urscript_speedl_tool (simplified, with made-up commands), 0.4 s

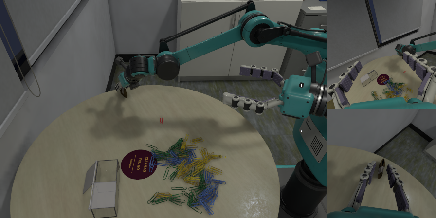R -191 652 923, -39 73 56, 82 0 57, 35. L 154 323 470, -87 9 49, 49 1 87, 116. Camera 703, -1 65 76, 100 1 0

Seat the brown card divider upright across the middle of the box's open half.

right: speedl(in_tool([0.001, 0.002, 0.001, 0.00, 0.00, 0.00]), a=5)
right: rq_move(178)
left: speedl(in_tool([0.000, 0.000, 0.000, 0.00, 0.00, 0.00]), a=5)
left: rq_move(0)
